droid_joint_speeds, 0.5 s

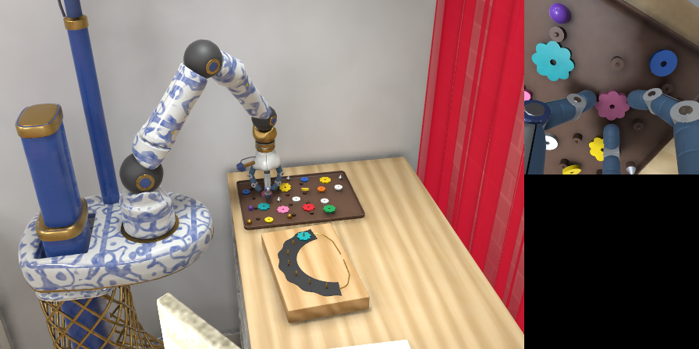R joints -14 29 19 118 -16 35 -44, 409 204 863, 0 1 -100, 5 100 1, 37, tips 0 -26 146, 23 14 146, -23 13 146. Torso joints 521. Base. Camera 245 -1366 1871, 8 85 -52, 99 -12 -4

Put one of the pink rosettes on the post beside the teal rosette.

[0.00, 0.01, 0.00, 0.00, 0.00, 0.00, 0.00, 0.81, 0.000, 0.013, 0.000, -0.008, -0.005, 0.000, 0.009, -0.005, 0.000, 0.000, 0.000, 0.000, 0.000]
